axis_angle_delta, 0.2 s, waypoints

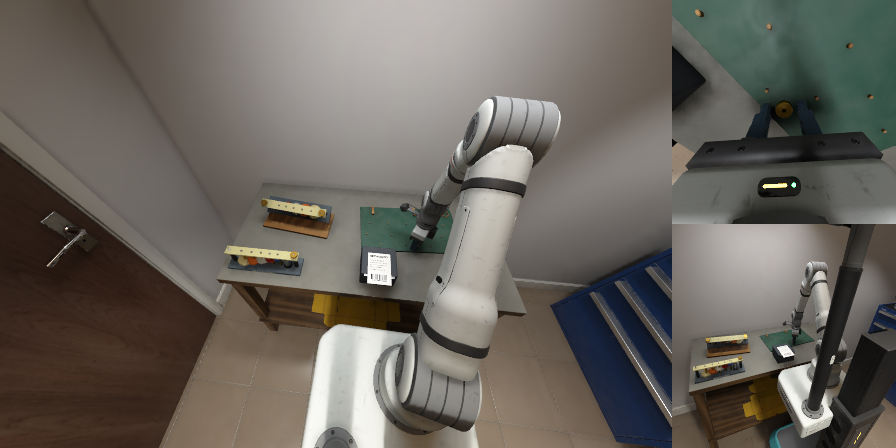R 528 -81 24, 0 0 -100, 89 -46 -1, 38. Base. Head 8 51. Camera -1 160 746, 63 8 -77, 13 -99 0

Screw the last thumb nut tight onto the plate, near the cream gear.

position: 0.0 0.0 0.0; gripper: 0.0
base: 0.0 0.0 0.0
head: -0.1 0.0
